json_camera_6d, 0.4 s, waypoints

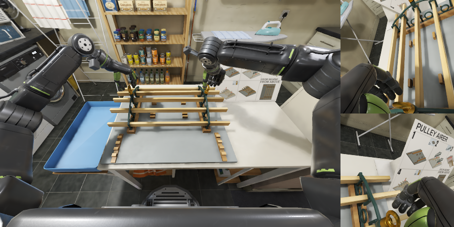R 188 -142 572, 1 64 77, 66 -58 48, 35, tips 15 22 124, 21 72 125, 4 71 125, -13 72 121, -28 74 109. L -209 -134 566, -2 65 76, -88 35 -31, 34, tips 15 -22 124, 21 -71 125, 4 -71 125, -13 -71 121, -27 -74 110. Base. Head 0 50. Camera 547, 0 -64 -77
{"right": {"position": [0.188, -0.142, 0.572], "rotation": [-0.748, -0.505, 0.430, 0.663, -0.576, 0.478], "gripper": 0.035, "thumb": [0.015, 0.022, 0.124], "index": [0.021, 0.072, 0.125], "middle": [0.004, 0.071, 0.125], "ring": [-0.013, 0.072, 0.121], "little": [-0.028, 0.074, 0.109]}, "left": {"position": [-0.209, -0.134, 0.566], "rotation": [0.469, 0.679, -0.565, -0.883, 0.349, -0.313], "gripper": 0.034, "thumb": [0.015, -0.022, 0.124], "index": [0.021, -0.071, 0.125], "middle": [0.004, -0.071, 0.125], "ring": [-0.013, -0.071, 0.121], "little": [-0.027, -0.074, 0.110]}, "base": [0.000, 0.000, 0.000], "head": [0.000, 0.870]}

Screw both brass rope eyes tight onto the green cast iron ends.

{"right": {"position": [0.188, -0.149, 0.562], "rotation": [-0.996, 0.074, -0.056, -0.092, -0.763, 0.639], "gripper": 0.035, "thumb": [0.015, 0.022, 0.124], "index": [0.021, 0.072, 0.125], "middle": [0.004, 0.072, 0.125], "ring": [-0.013, 0.071, 0.121], "little": [-0.028, 0.073, 0.109]}, "left": {"position": [-0.206, -0.145, 0.556], "rotation": [0.963, 0.210, -0.171, -0.271, 0.736, -0.621], "gripper": 0.034, "thumb": [0.015, -0.022, 0.124], "index": [0.021, -0.071, 0.125], "middle": [0.004, -0.071, 0.125], "ring": [-0.013, -0.071, 0.121], "little": [-0.028, -0.074, 0.110]}, "base": [0.000, 0.000, 0.000], "head": [0.000, 0.870]}
